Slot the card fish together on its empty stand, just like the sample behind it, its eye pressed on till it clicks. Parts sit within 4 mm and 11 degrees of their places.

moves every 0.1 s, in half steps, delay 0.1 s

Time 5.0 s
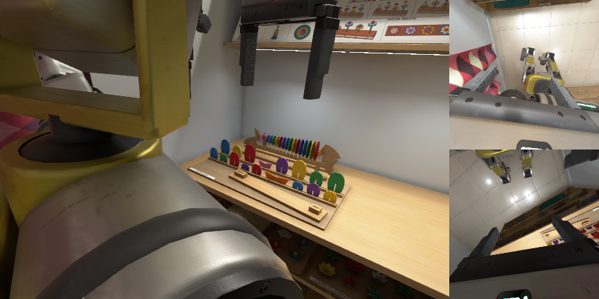C523 R517513333500600500443500582110e546472268 L475526354500600500557500418110e406481373

B500500510
B500500520
B500500531
B500500541
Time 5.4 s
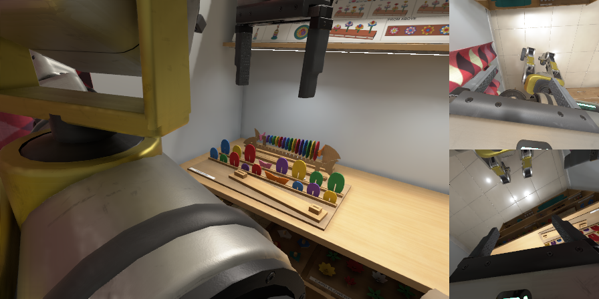C523 R515513335500600500440500580110e546472270 L472526354500600500561500420110e403481371

B500500551
B500500558
B500500565
L498500499 B500500571
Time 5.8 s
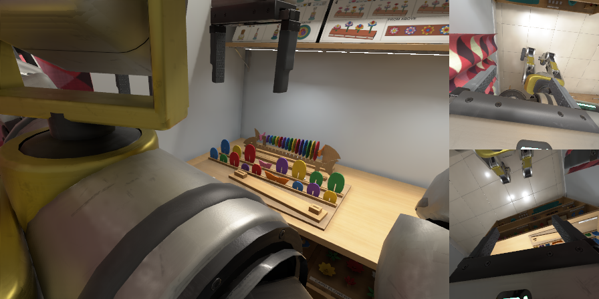C523 R506513342500600500428500569110e547472282 L460526354500600500573500431110e391481361

B500500575
R497500501 B500500577
B500500579
B500500579
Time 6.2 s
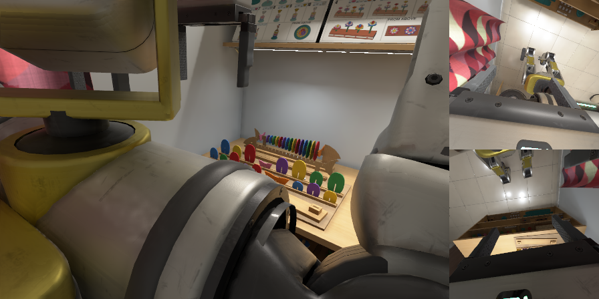C523 R491513349500600500414500551110e545472300 L444526351500600500586500450110e375481342

B500500577
B500500573
B500500569
B500500563
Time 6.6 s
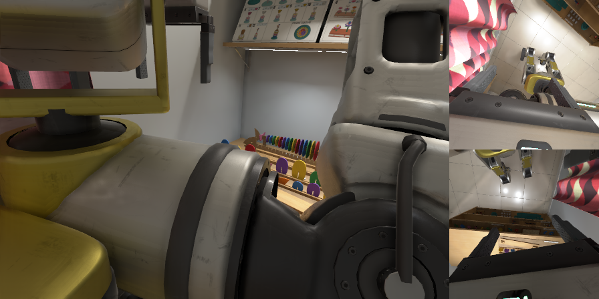C523 R478513353500600500405500532110e539472318 L431526345500600501595500468110e365481319

B500500555
B500500547
B500500538
R502500501 B500500528
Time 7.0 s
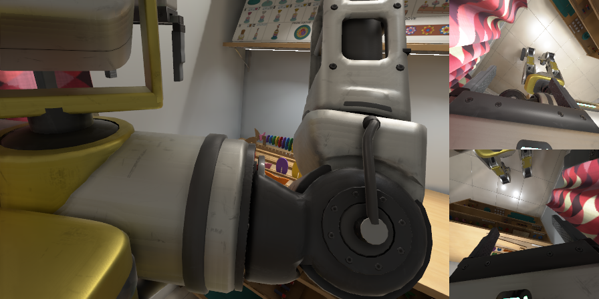C523 R465513354500600500401500515110e532472330 L421526338500600501599500485110e360481300

B500500517
L501500503 B501500507
R503498499 B506500505
R502500501 B517500511
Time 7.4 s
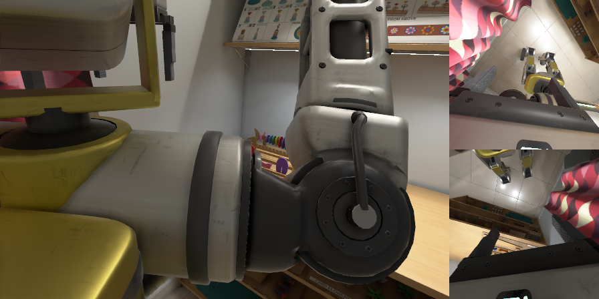C523 R461513354500600500400500509110e530472334 L418526335500600501600500491110e359481294

B530501519
B542501526
L499500504 B551501532
R499500502 B557502537
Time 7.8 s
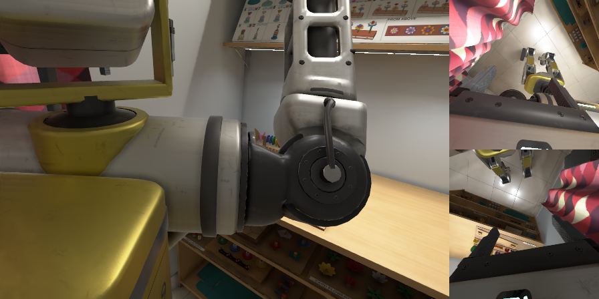C523 R458513368500600500400500503110e528472349 L416526346500600501600500497110e360481301

B562502540
B564502541
B563503541
B560503539
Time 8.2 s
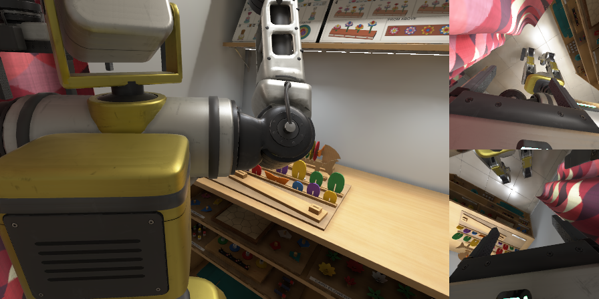C523 R449513393500600500400500491110e521472382 L410526367500600501600500510110e360481314

B555502535
B547501530
B537501524
B525501517
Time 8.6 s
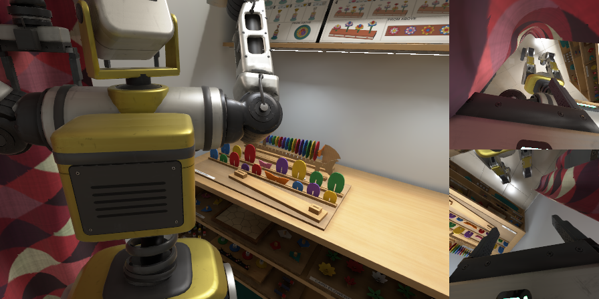C523 R438513414500600500402500480110e510472412 L402526384500600500598500520110e358481327

B513500509
hold
hold
hold
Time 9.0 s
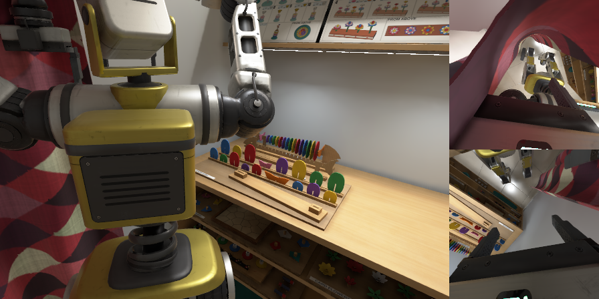C523 R436513418500600500402500478110e507472421 L400526387500600500598500522110e357481330

hold
hold
R502500501
hold
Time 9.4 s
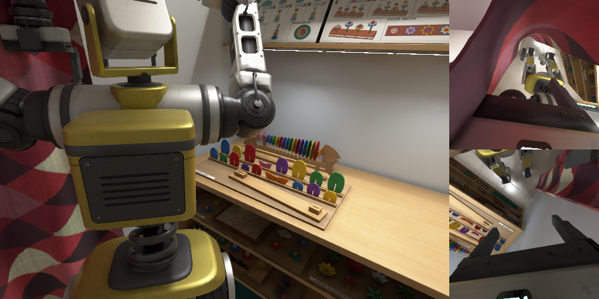C523 R436513418500600500402500478110e507472420 L400526387500600501598500522110e357481330

hold
hold
R517526512500506500460
R538552527502514501460
R565560546501524503460
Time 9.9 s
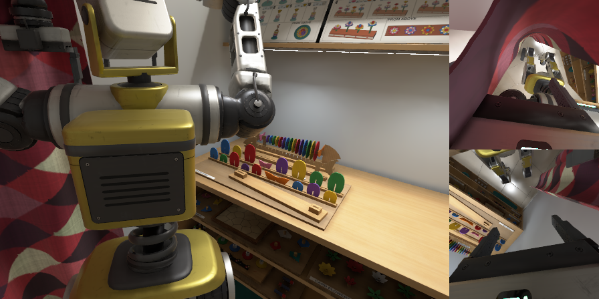C523 R436514418500600500402500479109e509472421 L400526387500600501598500522110e357481330

R584558559501536504460e594520516
R592560566503546505468e601522507
R594560566503552505500e598526502
R596558567501554504500e595532497
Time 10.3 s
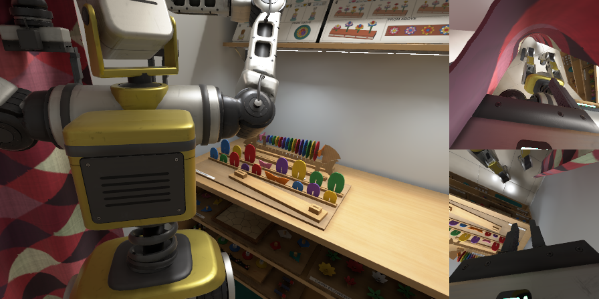C523 R454529431497600502400497505024e527477425 L400526387500600501598500522110e357481330

R596558567501554504500e590538494
R594558566503552505500e587544490
R594560566502552507500e581548489
R594560566500554506500e576550485
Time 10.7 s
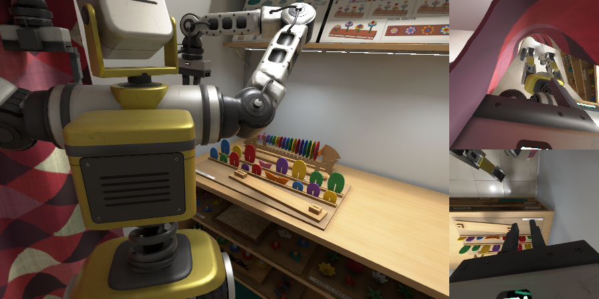C523 R472540444495600504409493540024e548485424 L400526387500600501598500522110e357481330

R594558566500554506500e570556485
R594558568500554506500e566572490
R594558568499552508500e564586491
R595560569499552508500e553578486
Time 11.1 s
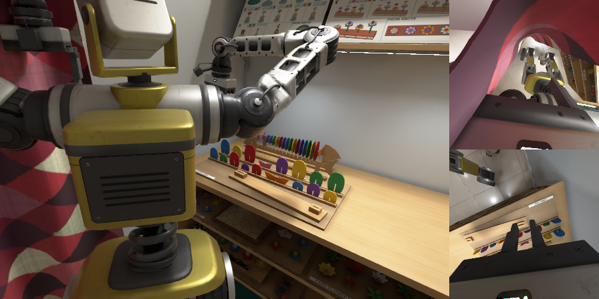C523 R493553458491599507432489573024e564499421 L400526387500600501598500522110e357481330

R596558567498554508500e543570483
R594558566498554508500
R594558568498554508500
R595558569497552510500e518542489
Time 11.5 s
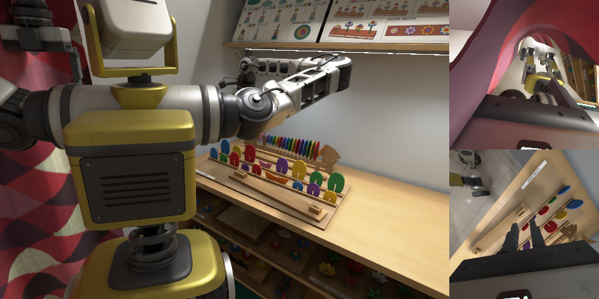C523 R514566473487599509468487594024e574515418 L400526387500600501598500522110e357481330

R595556569497552510500
R595556569497552510500
R591556569496552511500
R591554569496552511500
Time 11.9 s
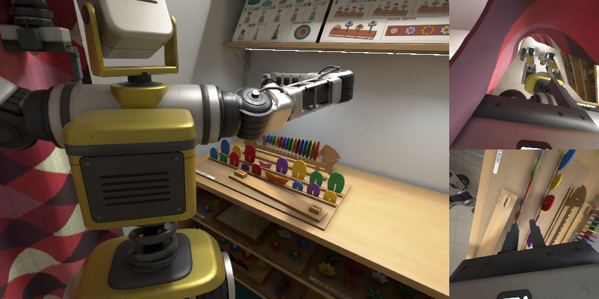C523 R535579488484598511508490599024e576522417 L400526387500600501598500522110e357481330

R591552569496552511500
R586548566497544510500
R577544561498536508500
R563542552498528506500
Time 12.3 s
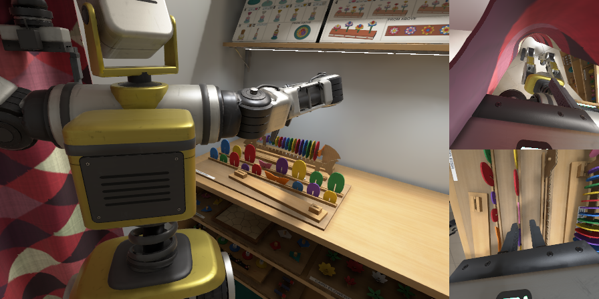C523 R558593503481597514549497587024e571526425 L400526387500600501598500522110e357481330

R547544543499518504500
R527538528501510503500
R506526513
R498514506
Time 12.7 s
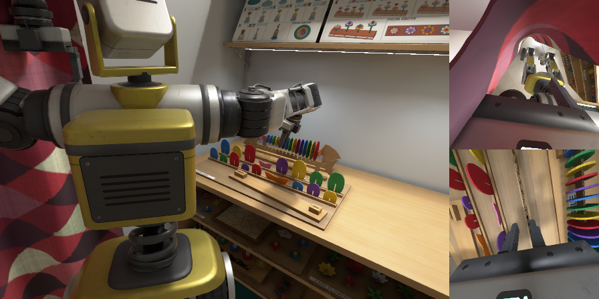C523 R569603512480597515562500578024e561534435 L400526387500600501598500522110e357481330

R497508503
R497504501
hold
hold
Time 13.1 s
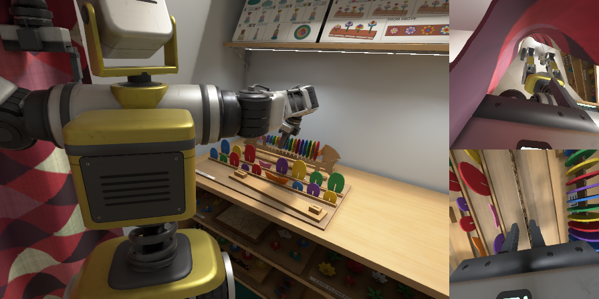C523 R569605512480597516562500578024e561535436 L400526387500600501598500522110e357481330

R499504502
R501528504
R503550505
R503546505
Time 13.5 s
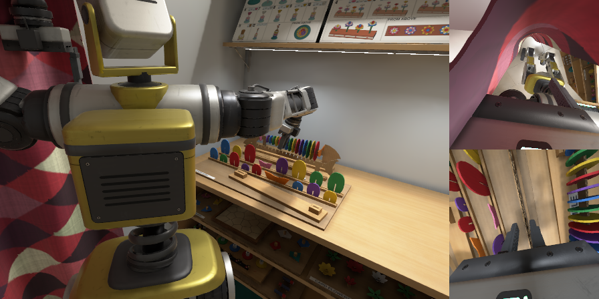C523 R569606512480597517562500578024e559537437 L400526387500600501598500522110e357481330

R501530503
R500514500
hold
hold
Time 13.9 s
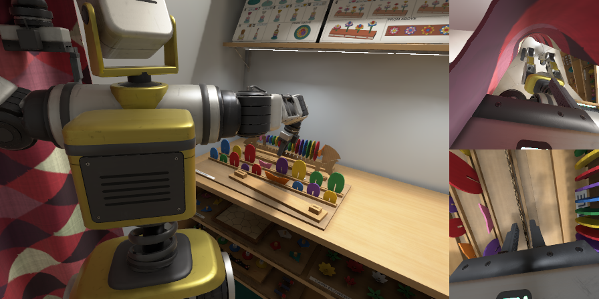C523 R569614513480597516562500578024e555543439 L400526387500600501598500522110e357481330

R500500500500500500476
hold
hold
hold
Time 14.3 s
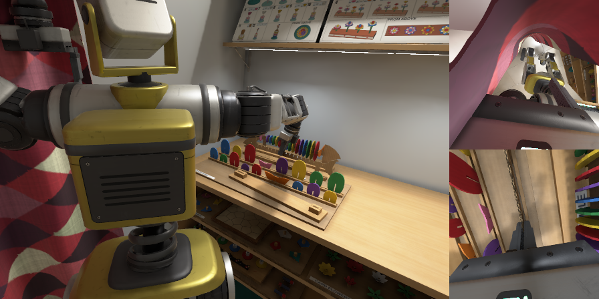C523 R569615513480597516562500578004e555543439 L400526387500600501598500522110e357481330

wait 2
R500490500
R500476500
R500454500
R499436497
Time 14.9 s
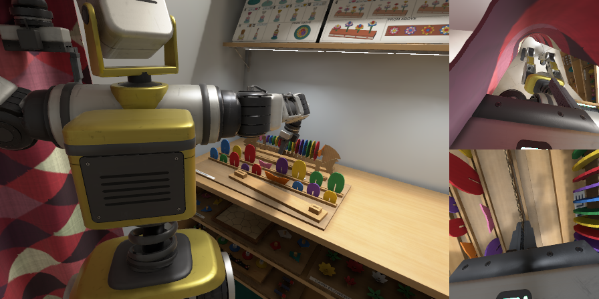C523 R569613513480597516562500578004e556541438 L400526387500600501598500522110e357481330

R497424484
R490422467e557434449
R484432446499502502500
R475444427497504501500
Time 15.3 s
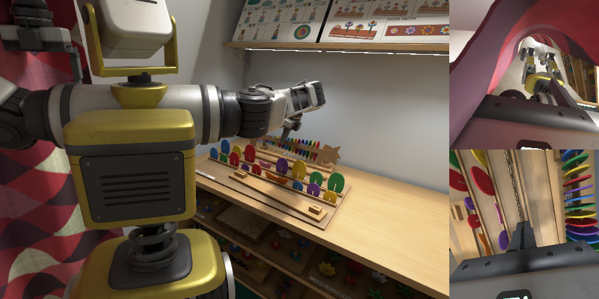C523 R569597510480597517562499578004e566529431 L400526387500600500598500522110e357481330

R470452417e566496406
R467468407500504500500
R466486403500504500500
R466504398499504502500
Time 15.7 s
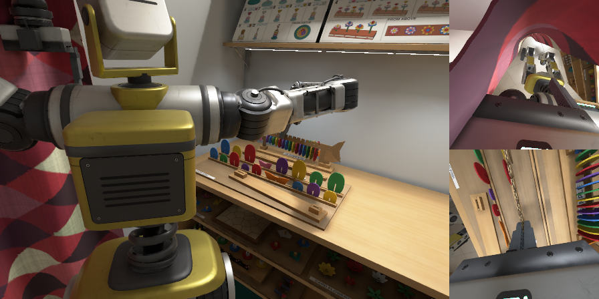C523 R563587492481597517565499576004e580527411 L400526387500600500598500522110e357481330

R464518398497506501500
R466528398
R466536398498504499500
R466544397497504501500
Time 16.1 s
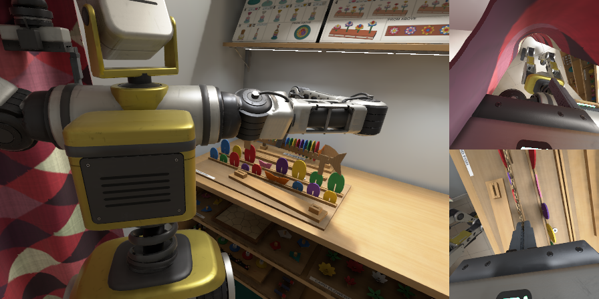C523 R556589473481596518568499574004e587537391 L400526387500600500598500522110e357481330

R469546408499504502500
R478548432e496524440
R486544458e495518465
R494530481
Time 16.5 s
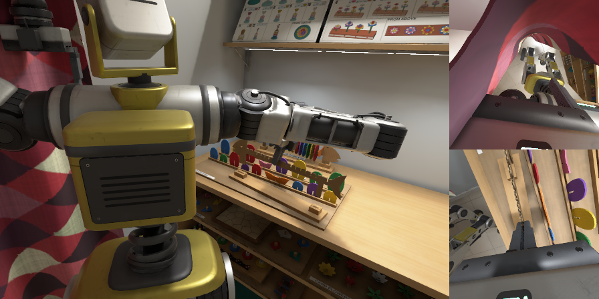C523 R549599451481596518570500572004e587544375 L400526387500600501598500522110e357481330

R497518495
R500512500
R502506501
hold
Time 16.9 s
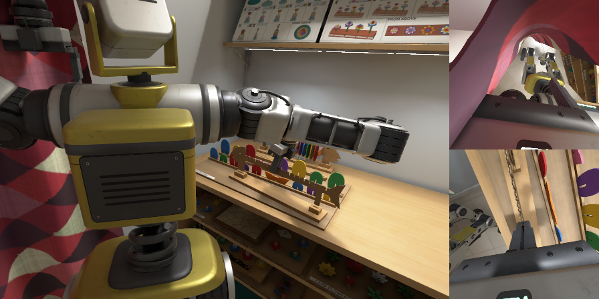C523 R548604449481596518570500572004e587545373 L400526387500600501598500522110e357481330

hold
hold
R499506502
R499510504500502500500
R499514502
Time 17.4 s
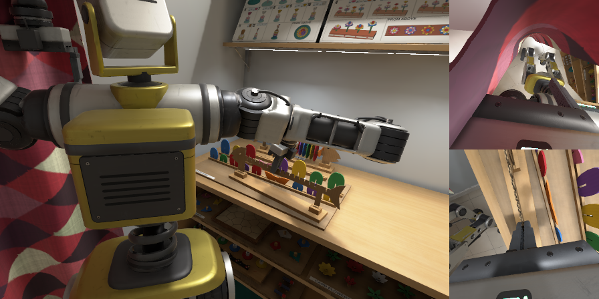C523 R548605449481596518570500572004e587545373 L400526387500600501598500522110e357481330

R498516499
R500518500
R500518500
R500516500e502490507
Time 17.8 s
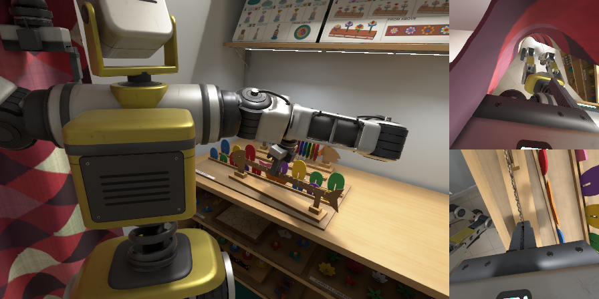C523 R548608449481596518570500571004e587544374 L400526387500600501598500522110e357481330

R500512500e501488509
Re501492504
hold
hold
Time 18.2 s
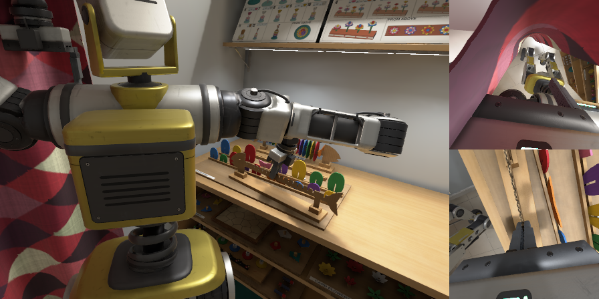C523 R548611449481597518570500571004e588542375 L400526387500600501598500522110e357481330

R500500500500500500510
R500500500500500500506
R500496500
R500470500
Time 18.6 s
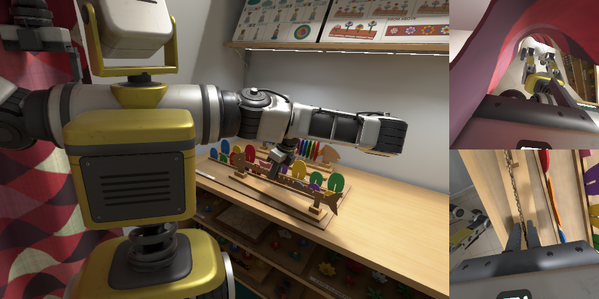C523 R548611449481597518570500571010e588542375 L400526387500600501598500522110e357481330

R499444502498506499500
R495446509489536501500
R492462518480570502511
R483478532479584501500e501480568
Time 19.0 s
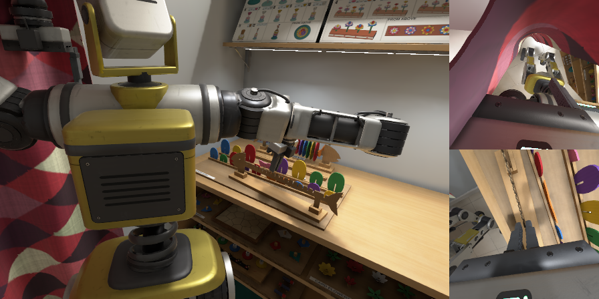C523 R547602449483597517578502563009e588541376 L400526387500600501598500522110e357481330

R477488545479588500500e495474587
R475496551481590500500
R475502551482590498500
R474510548485590495500
